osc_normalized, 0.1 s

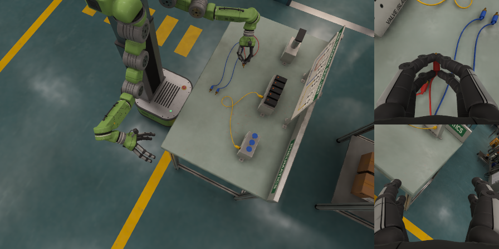R 342 -590 131, 81 24 -53, 50 -75 43, 126, tips 18 -74 147, 18 74 147, -18 74 147, -18 -74 147. L 559 156 67, 25 -57 -78, -92 -39 -1, 0, tips 18 3 147, 18 -7 148, -18 -9 146, -18 9 146. Base. Camera 648 -762 1361, -15 28 -95, 89 46 -1

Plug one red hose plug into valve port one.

[0.000, 0.000, 0.000, 0.000, 0.000, 0.000, -1.00, 0.000, 0.000, 0.000, 0.000, 0.000, 0.000, 0.000, 0.000, 0.000, 0.000, 0.000, 0.000, 0.000, 0.002, 0.009, 0.000, 0.000, 0.000, 1.00, 0.000, -0.007, -0.003, 0.000, 0.006, -0.003, 0.000, 0.006, -0.003, 0.000, -0.006, -0.003, 0.000, 0.000, 0.000]
